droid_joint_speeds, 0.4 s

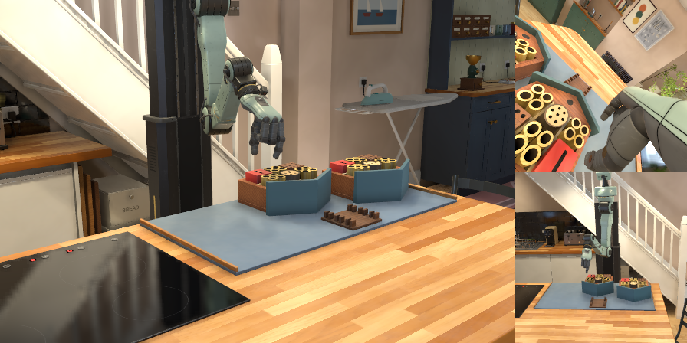R joints 27 2 129 9 -93 -23, 507 -172 1113, 3 -14 -99, 100 -6 3, 46, tips 19 12 149, 20 100 150, 8 52 90, -13 48 80. Torso joints 831. Base. Camera 1712 -1405 1494, -69 68 -25, 71 71 0

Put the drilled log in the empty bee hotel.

[0.41, 0.16, -0.18, 0.56, -0.19, -0.87, 0.60, 0.000, 0.000, 0.000, 0.000, 0.000, 0.000, 0.000, 0.000, 0.000, 0.000, 0.000, 0.000, 0.000, 0.000, 0.000, 0.000]
